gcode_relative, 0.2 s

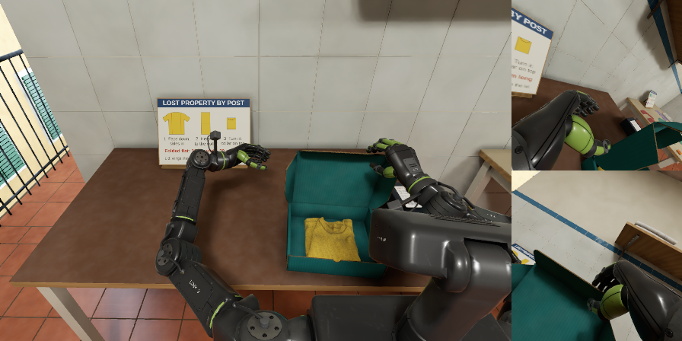R 490 -88 1132, 82 27 -51, 49 13 86, 24, tips 16 30 123, 21 71 126, 3 68 126, -13 68 122, -29 67 110. L 621 207 1037, -15 -94 -30, -99 16 -1, 61, tips 15 -9 124, 21 -85 125, 4 -85 125, -13 -86 122, -28 -88 109. Base. Camera -155 229 1572, 80 1 -60, 1 -100 -1

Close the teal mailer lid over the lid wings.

T1 G91 G1 X-3.3 Y-9.0 Z1.8 A0.0 B0.0 C0.0 S37.9
T1 M100 (thumb) -0.4 -1.9 0.3
T1 M100 (index) 0.3 0.0 0.3
T1 M100 (middle) 0.0 1.7 0.1
T1 M100 (ring) -0.8 5.9 0.8
T1 M100 (little) -0.7 5.5 0.0
T2 G91 G1 X0.0 Y0.0 Z0.0 A0.0 B0.0 C0.0 S60.9
